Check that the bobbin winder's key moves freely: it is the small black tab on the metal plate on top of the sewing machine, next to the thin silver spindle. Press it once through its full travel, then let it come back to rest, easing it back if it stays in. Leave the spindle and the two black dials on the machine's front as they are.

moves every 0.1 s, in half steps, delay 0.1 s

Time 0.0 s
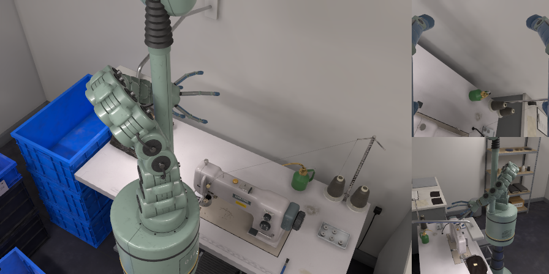C545 R498752551567553553565493425182t500400692i595469692m559581692r441581692l405469692e434674472

hold
Rt500511505i495502503m497495503r503495503l505502503
Rt500553514i474508510m484478510r516478510l526508510
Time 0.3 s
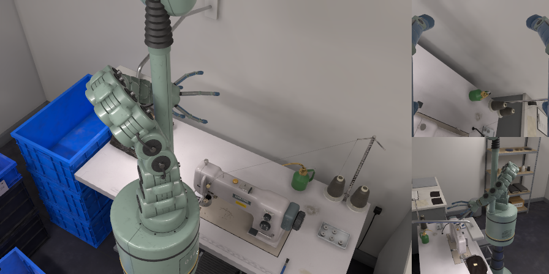C545 R498752551567553553565493425179t500407695i593470693m557579693r443579693l407470693e434674472

Rt500598509i444518514m465452514r535452514l556518514
Rt500628484i429523509m458443510r542443510l571523509
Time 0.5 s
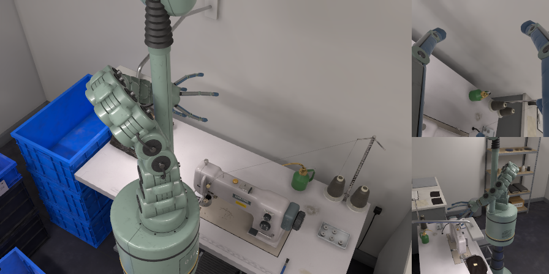C545 R499752551567553553565493425116t500455706i570477701m543559701r457559701l430477701e434674472

Rt500613459i439520502m463449503r537449503l561520502
Rt500566464i466511499m479471499r521471499l534511499
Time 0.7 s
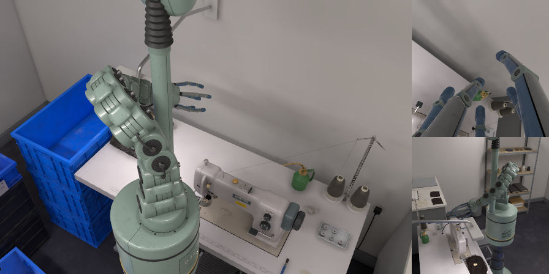C545 R499752551567553553565493425051t500541685i523492705m516522706r484522706l477492705e434674472

Rt500517488i494502500m495492499r505492499l506502500
Rt500497503i501500499m500500499r500500499l499500499
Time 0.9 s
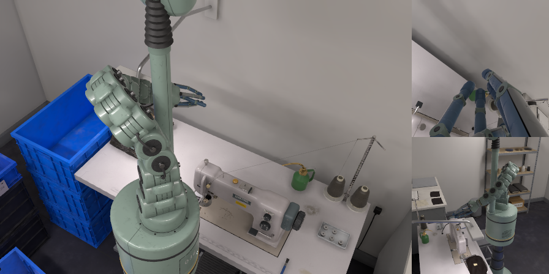C545 R499752551567553553565493425048t500564668i513496705m508511705r492511705l487496705e434674472

Rt500479514i491503487m498498488r502498488l509503487
Rt500462518i494502462m496495463r504495463l506502462
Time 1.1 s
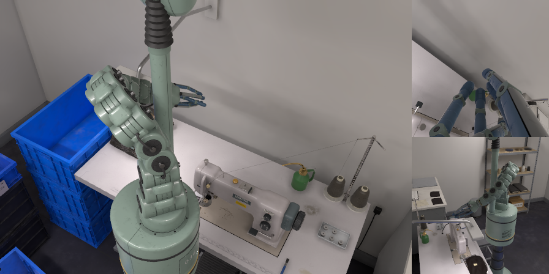C545 R499752551567553553565493425034t500550678i506498697m506508698r494508698l494498697e434674472

Rt500449517i503499438m500500438r500500438l497499438
Rt500458510i508497447m502503446r498503446l492497447
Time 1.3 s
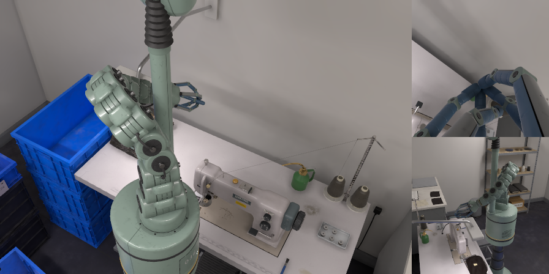C545 R499752551567553553565493425023t500533683i506498667m506508671r494508671l494498667e434674472

Rt500469508m502503463r498503463
Rt500464519i503499487m500500482r500500482l497499487
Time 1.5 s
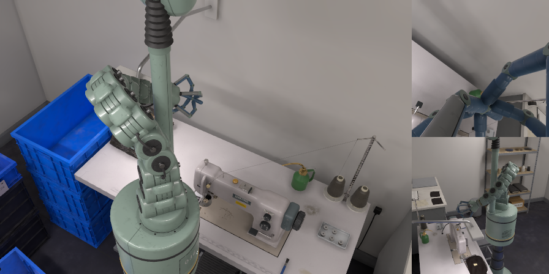C545 R498752550567553553565493425012t500510689i513496639m508511640r492511640l487496639e434674472

Rt500491503i502499494m502502494r498502494l498499494
Rm501502497r499502497
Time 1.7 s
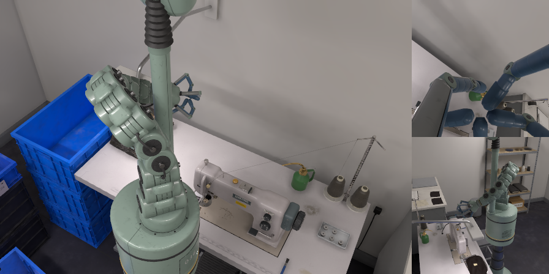C545 R499752551567553553565493425010t500502691i514495634m509512637r491512637l486495634e434674472

R499500507502494499500t500500499
R499498519506486499500t500499500
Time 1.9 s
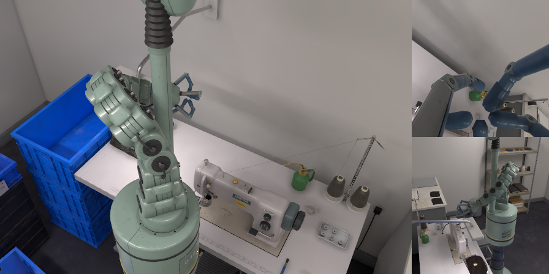C545 R499752551566552554566493426009t500501692i515495633m509513633r491513633l485495633e434675472

R498492538511476499500t500499500
R498484554513468499500
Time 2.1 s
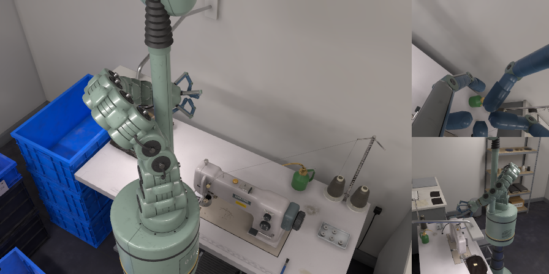C545 R498751555562550561572495431009t500500691i515495633m509513633r491513633l485495633e431679471

R497472564509462500500
R492454568504460500500
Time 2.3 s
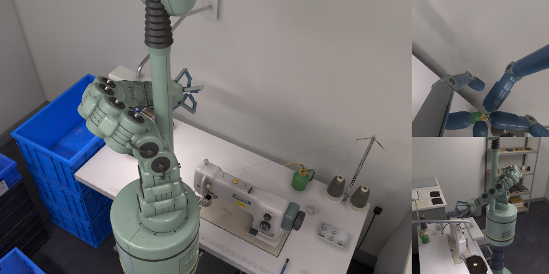C545 R497748563554547570580497440009t500500692i515495633m509513633r491513633l485495633e430684470

R480438566502458499500e521504504
R464428559502456499500e530476497
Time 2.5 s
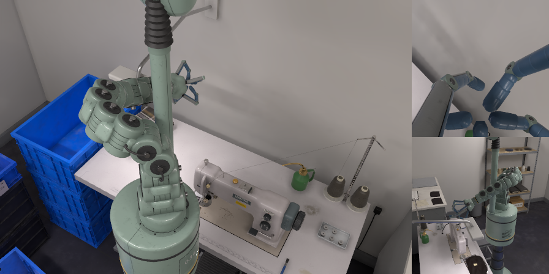C545 R495742570544547577587496452009t500500692i515495633m509513633r491513633l485495633e432683471

R446418544503456496500e532456487
R430414527501456493500e527444471
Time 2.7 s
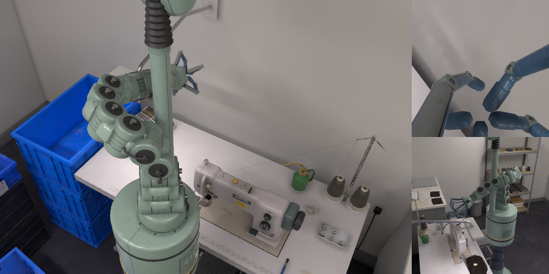C545 R487731576530546584595495469009t500500692i515495633m509513633r491513633l485495633e436677470

R424416508498458488500e521444459
R421414489494460485500e508454448
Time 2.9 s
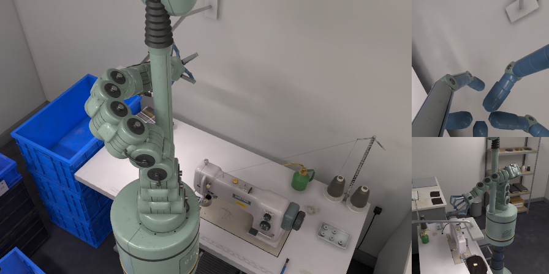C545 R481725577523546586597491479009t500500692i515495633m509513633r491513633l485495633e439671466

R425410473489464481500e485474444
R438408454486470478500e470486446
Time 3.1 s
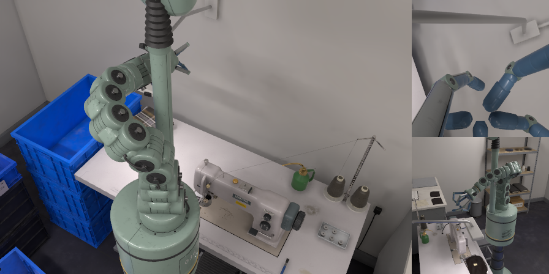C545 R472716574515548587598484492009t500500692i515495633m509513633r491513633l485495633e438668460

R447414442482474476500e475476447
R458416429480480477500e480466447
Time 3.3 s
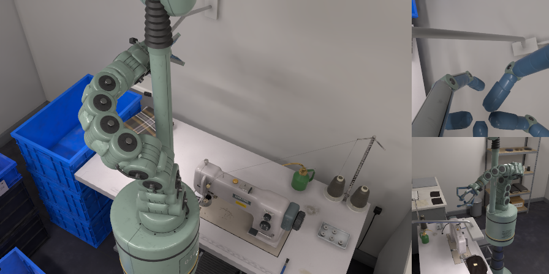C545 R467708568512552584597474502009t500500692i515495633m509513633r491513633l485495633e434667454

R463418422479484475500
R466424414478488473500
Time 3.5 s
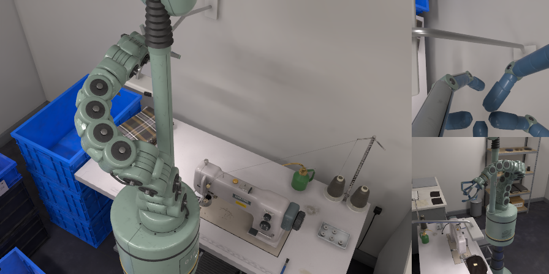C545 R463699559513557581594466509009t500500692i515495633m509513633r491513633l485495633e431664449

R468430410479492470500
R468434406480496468500
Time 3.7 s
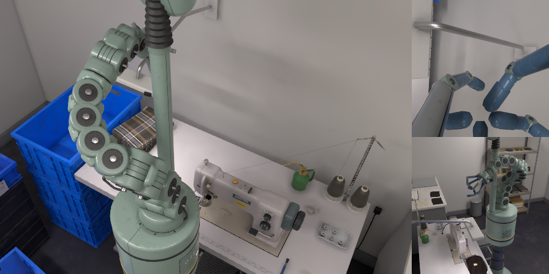C545 R459691547520561576588454514009t500500692i515495633m509513633r491513633l485495633e426663444

R464442403479500466500
R460448403480502463500
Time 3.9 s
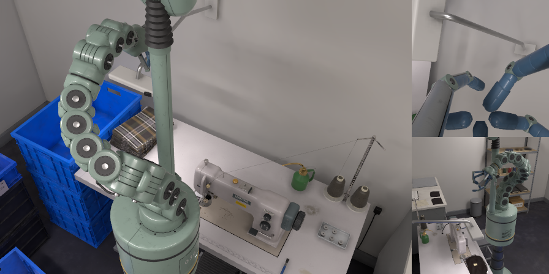C545 R457687539526563573583446516009t500500692i515495633m509513633r491513633l485495633e420663439

R455450403482502464500
R454454402484502463500
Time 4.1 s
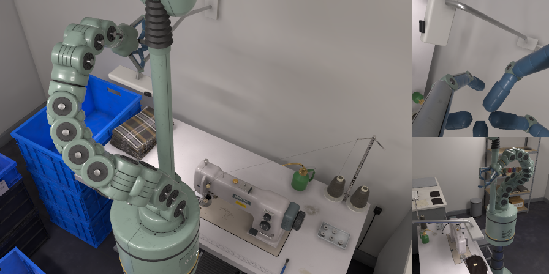C545 R453681529536562569575436518009t500500692i515495633m509513633r491513633l485495633e414664434

R453456400487502464500
R451460399489500465500
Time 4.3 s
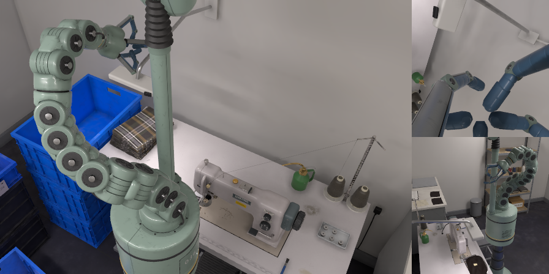C545 R449677518545560567566428520009t500500692i515495633m509513633r491513633l485495633e408665429

R453460398493496467500
R456462396495494471500e472516424
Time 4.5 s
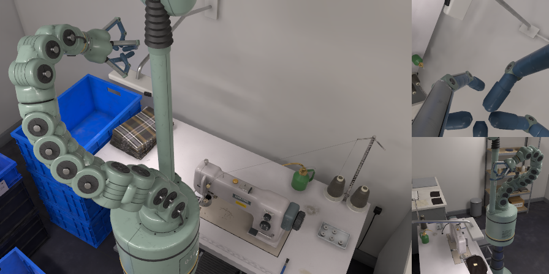C545 R444671504553553566554419522009t500500692i515495633m509513633r491513633l485495633e403668421

R463466392497492474500e483516416
R471468390498488476500e491518409
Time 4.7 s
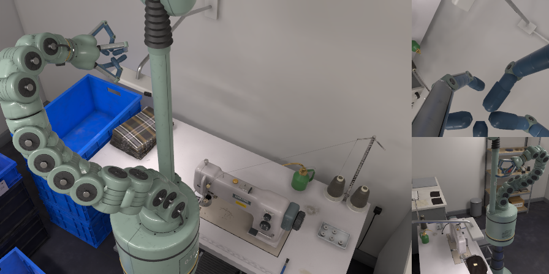C545 R441668493555549568546414524009t500500692i515495633m509513633r491513633l485495633e401670412

R482472386500486479500e500522402
R498474385499484482500
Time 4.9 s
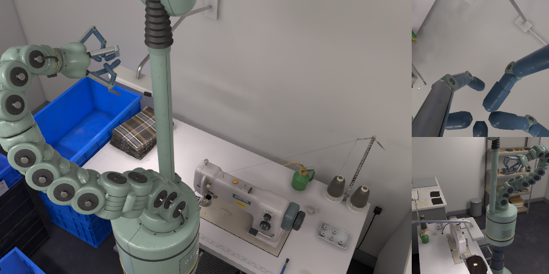C545 R440666484555545570540412526009t500500692i515495633m509513633r491513633l485495633e401673402

R515480384501484486500
R531486387500482491500
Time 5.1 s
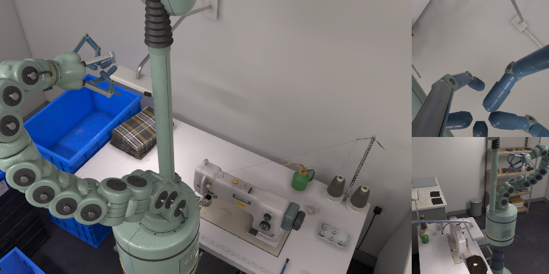C545 R441663472552542574534410527009t500500692i515495633m509513633r491513633l485495633e403675391

R548492393499484494500
R565498402498488497500
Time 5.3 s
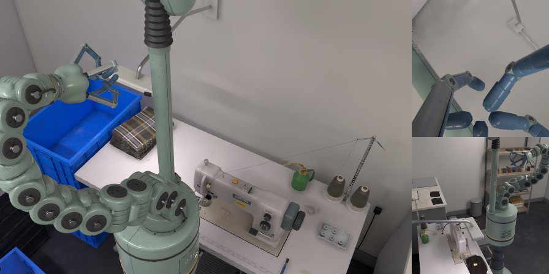C545 R446663461548541577530409530009t500500692i515495633m509513633r491513633l485495633e409676379

R576508414495492498500e572504419
R586516425492494502500e585494427
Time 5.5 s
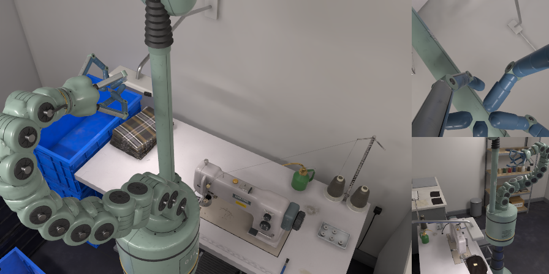C545 R455664450545543579529410533009t500500692i515495633m509513633r491513633l485495633e416677370

R595522436489496504500
R598530450486498508500
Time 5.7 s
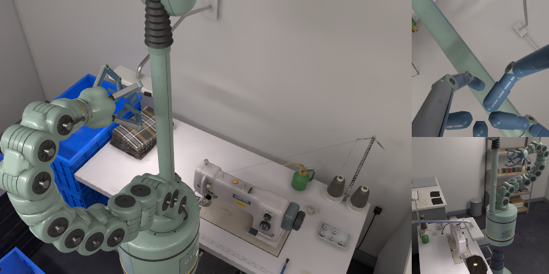C545 R466667443542547578531412537009t500500692i515495633m509513633r491513633l485495633e426677363

R600536465482502508500
R604544477479504507500
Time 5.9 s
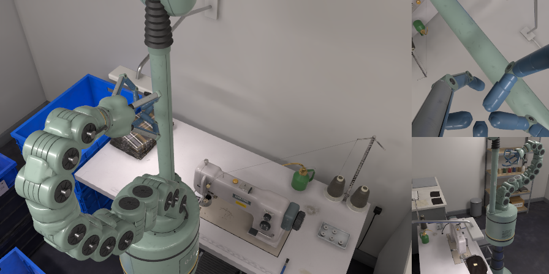C545 R473671440540552575533415541009t500500692i515495633m509513633r491513633l485495633e435675359

R603550488474506507500
R600554499472508507500
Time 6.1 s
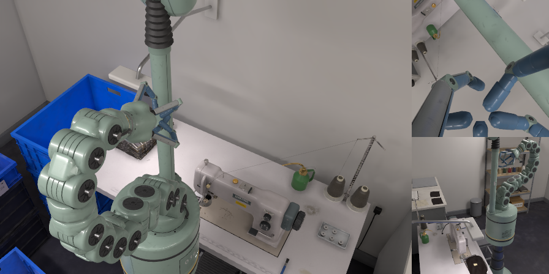C545 R487678438539562568537422550009t500500692i515495633m509513633r491513633l485495633e444673358

R596558513466510505500
R592564525463510504500
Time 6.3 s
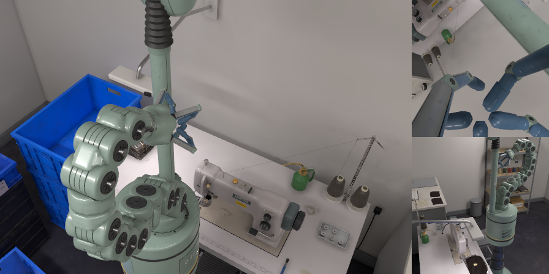C545 R495683439539568561540427556009t500500692i515495633m509513633r491513633l485495633e452669361

R581570535463512503500
R573576544462512498500
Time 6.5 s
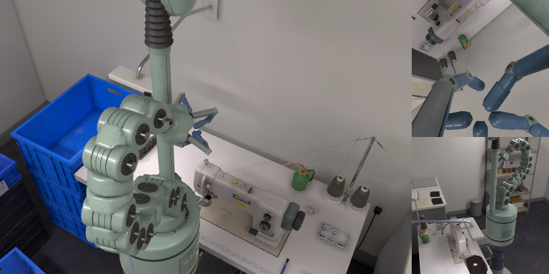C545 R504691441540577550544436563009t500500692i515495633m509513633r491513633l485495633e458665366

R563582552462512498500
R554588557463512500500e538462589
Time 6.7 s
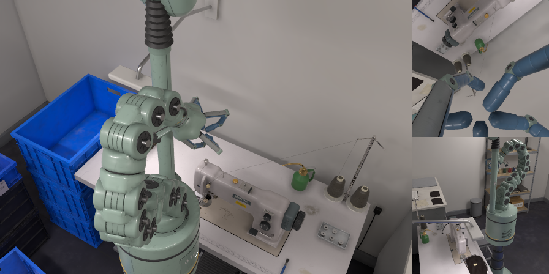C545 R512702447543584534547448571009t500500692i515495633m509513633r491513633l485495633e462660375

R549592555469512501500
R545598555474512503500
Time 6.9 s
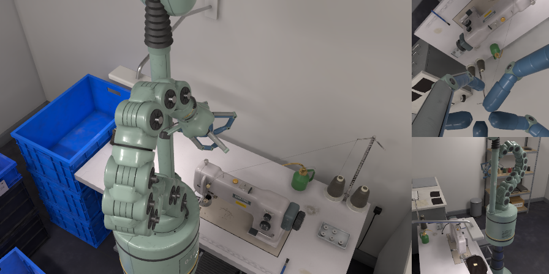C545 R516710450543587524550455574009t500500692i515495633m509513633r491513633l485495633e466656384

R538602552479510507500
R535602551484508509500
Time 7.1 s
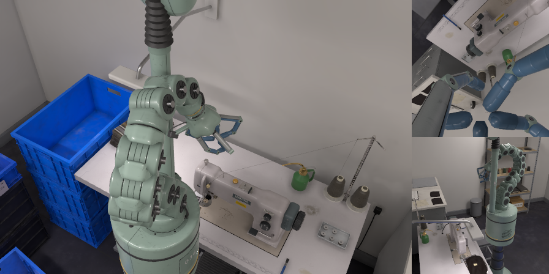C545 R520721455542590514555463575009t500500692i515495633m509513633r491513633l485495633e471654395

R537604546488508511500
R537604546492506511500e551506584
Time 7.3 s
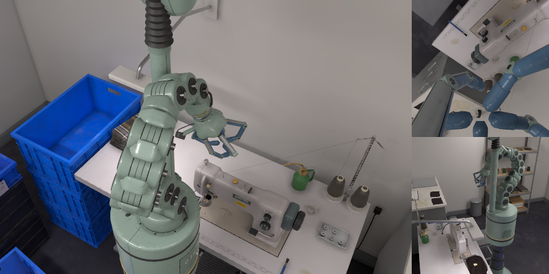C545 R524732459539592507559469575009t500500692i515495633m509513633r491513633l485495633e475654405

R538604548497506511500e555510582
R542600547500504512500
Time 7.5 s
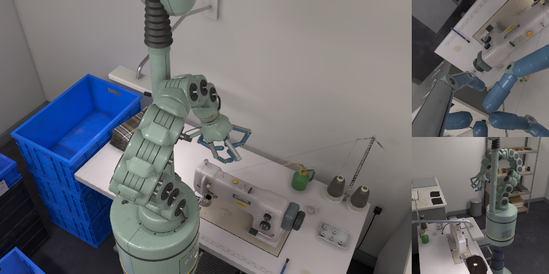C545 R529745464534594502563475574009t500500692i515495633m509513633r491513633l485495633e481654415

R542600547504504511500
R546598550509502511500
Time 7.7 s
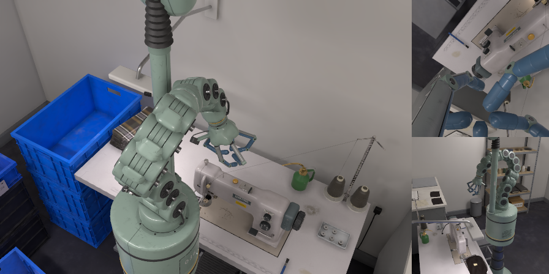C545 R533753468531595501565478573009t500500692i515495633m509513633r491513633l485495633e488655424

R546596550510502510500
R549596551512500509500
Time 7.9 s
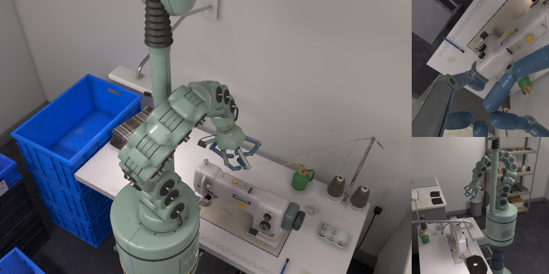C545 R538763473527596502567479572009t500500692i515495633m509513633r491513633l485495633e496657433

R549596551515500506500
R548598549516500505500
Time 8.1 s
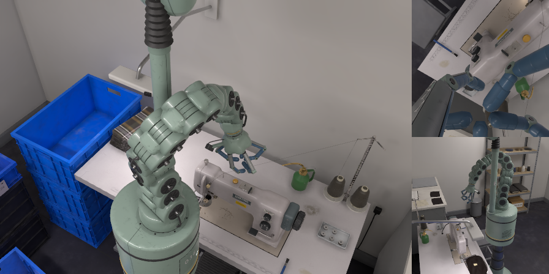C545 R544776479524597506568479570009t500500692i515495633m509513633r491513633l485495633e504661441

R544600546516500505500
R543602545516500505500
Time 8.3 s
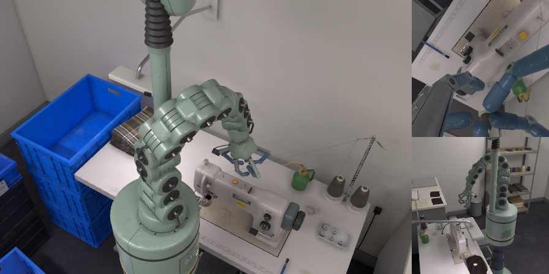C545 R548784483522597509568478570009t500500692i515495633m509513633r491513633l485495633e513666448

R541602541518502504500
R536604540519502501500
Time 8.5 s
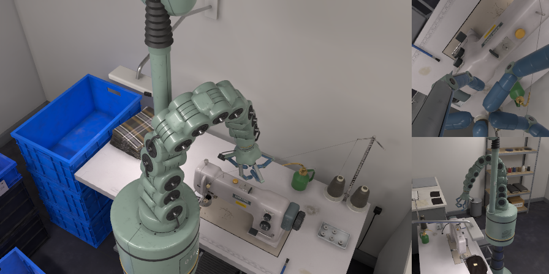C545 R552795487520597513569477568009t500500692i515495633m509513633r491513633l485495633e521673454

R529598536518502499500
R522586531516502500500
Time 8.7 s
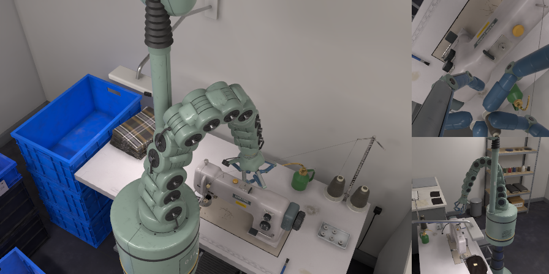C545 R555805491519597518570474567009t500500692i515495633m509513633r491513633l485495633e528681461

R515570523513502499500
R511552515511502499500
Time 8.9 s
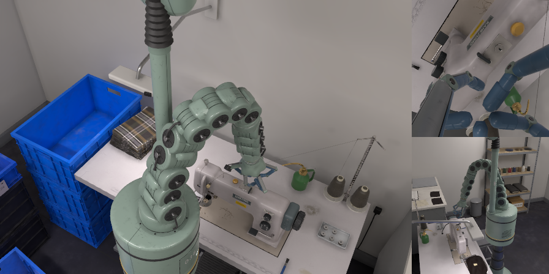C545 R557813493518596521571472565009t500500692i515495633m509513633r491513633l485495633e532687465

R507532512
hold
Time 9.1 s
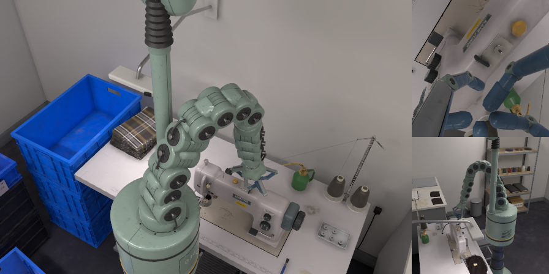C545 R558816494519596523571471564009t500500692i515495633m509513633r491513633l485495633e534690467

hold
hold
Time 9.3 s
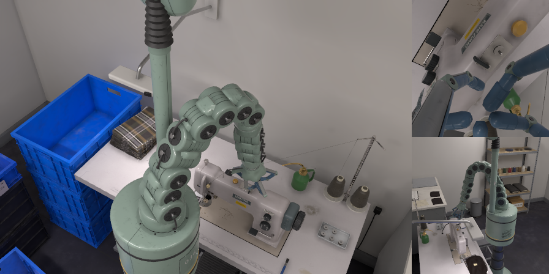C545 R558817495519595524571470564009t500500692i515495633m509513633r491513633l485495633e534691468

R500502500
R500502500
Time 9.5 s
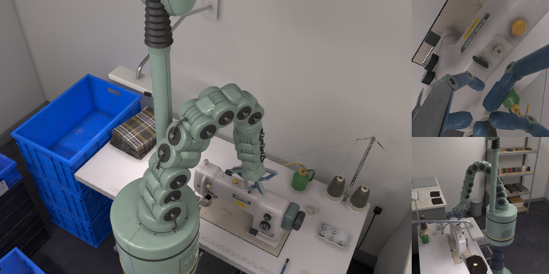C545 R558817495519595524571470564009t500500692i515495633m509513633r491513633l485495633e534691468

hold
R499504498
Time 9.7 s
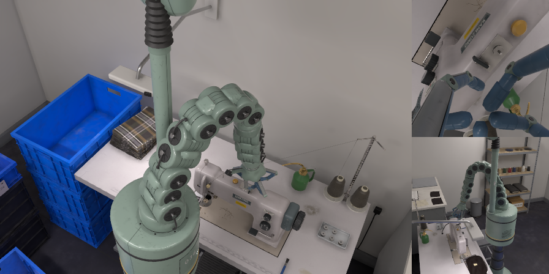C545 R558817495519595524571470564009t500500692i515495633m509513633r491513633l485495633e534691468

R498510497
R496520493
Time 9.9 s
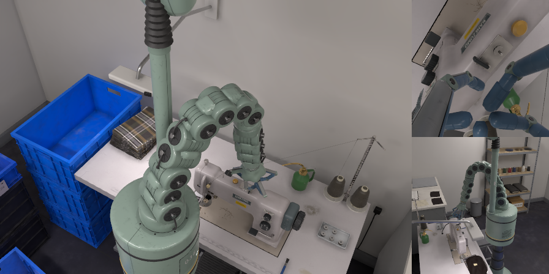C545 R558818495519595524571470564009t500500692i515495633m509513633r491513633l485495633e534692469

R494528490
R495532491
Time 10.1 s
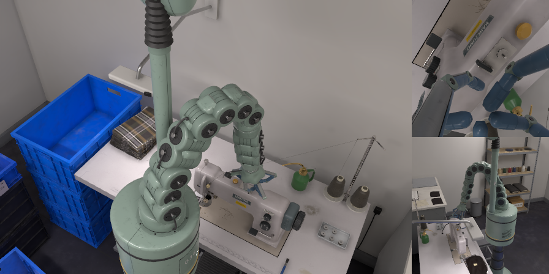C545 R557822493519595524571470564009t500500692i515495633m509513633r491513633l485495633e534694470

R496530493e498530526
R496526497
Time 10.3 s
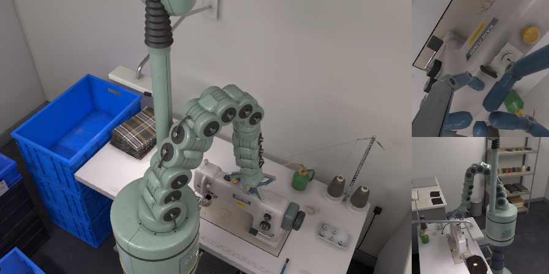C545 R557824493519595524571470564009t500500692i515495633m509513633r491513633l485495633e534697473

R496520500
R494512501
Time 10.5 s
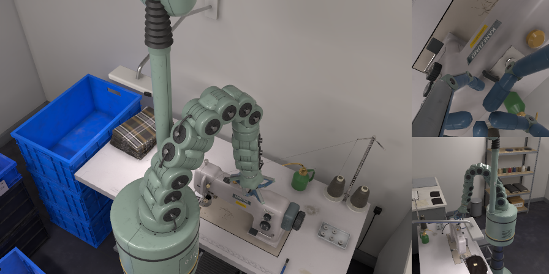C545 R556827493519595524571470564009t500500692i515495633m509513633r491513633l485495633e534699475

R491506505
R489500509
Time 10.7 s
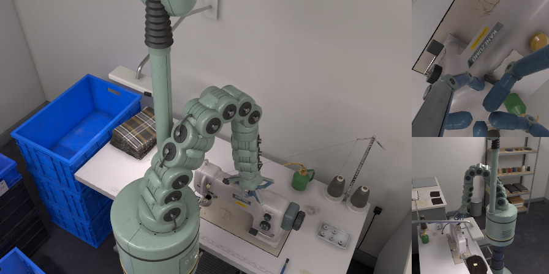C545 R555827493519595524571470564009t500500692i515495633m509513633r491513633l485495633e533700477

R490500510
R490500508
